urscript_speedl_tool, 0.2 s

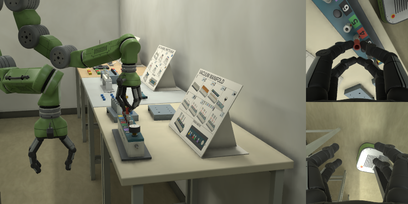R -292 450 1074, 0 100 0, -97 0 -25, 68, tips 18 -42 146, 18 42 146, -18 42 146, -18 -42 147. L -96 397 1549, 0 100 0, -90 0 43, 9, tips 19 12 147, 18 -13 146, -18 -6 145, -18 6 145. Base. Camera 1384, 0 23 97, 100 0 0

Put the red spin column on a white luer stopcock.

speedl(in_tool([0.000, 0.000, 0.000, 0.00, 0.00, 0.00]), a=5) # right
rq_move(117) # right
set_thumb([0.000, 0.000, 0.000]) # right
set_index([0.000, 0.000, 0.000]) # right
set_middle([0.000, 0.000, 0.000]) # right
set_ring([0.000, 0.000, 0.000]) # right
speedl(in_tool([-0.003, -0.003, -0.001, 0.00, 0.00, 0.00]), a=5) # left
rq_move(255) # left
set_thumb([0.000, 0.015, 0.007]) # left
set_index([0.000, -0.025, 0.012]) # left
set_middle([0.000, -0.010, 0.003]) # left
set_ring([0.000, 0.010, 0.003]) # left
set_base([0.000, 0.000, 0.00])
